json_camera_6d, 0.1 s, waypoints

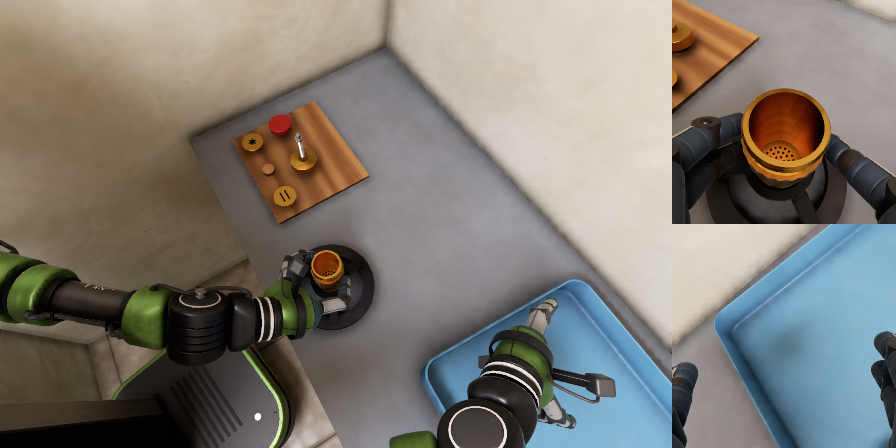R 297 186 503, 70 19 68, -6 98 -21, 126, tips 0 -75 146, 12 74 147, -12 74 147. L -17 82 634, 43 -35 83, 85 46 -25, 52, tips 0 35 145, 12 -34 146, -12 -35 146. Base. Camera 1522, -5 -41 -91
{"right": {"position": [0.297, 0.186, 0.503], "rotation": [0.708, -0.113, -0.697, -0.056, 0.975, -0.214], "gripper": 0.126, "thumb": [0.000, -0.075, 0.146], "index": [0.012, 0.074, 0.147], "middle": [-0.012, 0.074, 0.147]}, "left": {"position": [-0.017, 0.082, 0.634], "rotation": [0.290, -0.819, -0.495, 0.854, 0.455, -0.253], "gripper": 0.052, "thumb": [0.000, 0.035, 0.145], "index": [0.012, -0.034, 0.146], "middle": [-0.012, -0.035, 0.146]}, "base": [0.000, 0.000, 0.000]}

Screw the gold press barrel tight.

{"right": {"position": [0.296, 0.185, 0.503], "rotation": [0.708, -0.113, -0.697, -0.059, 0.974, -0.217], "gripper": 0.126, "thumb": [0.000, -0.075, 0.146], "index": [0.012, 0.074, 0.147], "middle": [-0.012, 0.074, 0.147]}, "left": {"position": [-0.018, 0.081, 0.636], "rotation": [0.420, -0.726, -0.544, 0.691, 0.645, -0.327], "gripper": 0.034, "thumb": [0.000, 0.005, 0.134], "index": [0.012, -0.010, 0.140], "middle": [-0.012, -0.010, 0.140]}, "base": [-0.001, 0.000, 0.000]}
